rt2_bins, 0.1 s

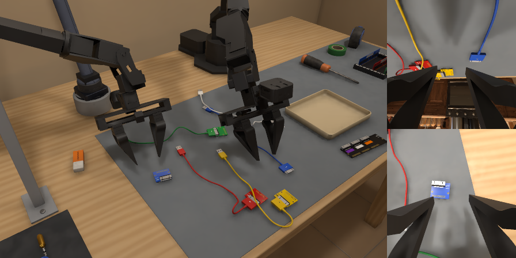R 309 -51 48, 46 -12 -88, -28 -96 -2, 48. L 479 128 53, 56 -17 -81, 30 95 1, 39. Camera 740 -326 498, -58 55 -61, 69 72 -1

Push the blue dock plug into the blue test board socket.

0 132 132 126 128 127 120 70 135 137 126 128 128 131 105
